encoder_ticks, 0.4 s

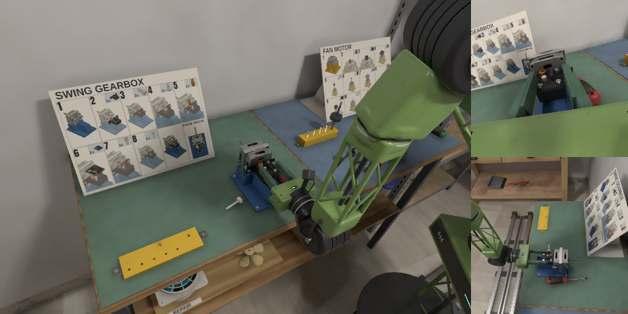R joints -12 42 136 -115 89 -2, 751 -72 115, 61 -79 0, -79 -61 0, 46. Torso joints 562. Base. Camera 795 535 680, 7 -74 -67, -98 -16 8
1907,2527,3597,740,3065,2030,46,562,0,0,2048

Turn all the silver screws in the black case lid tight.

1928,2531,3565,725,3052,2003,44,562,0,0,2047
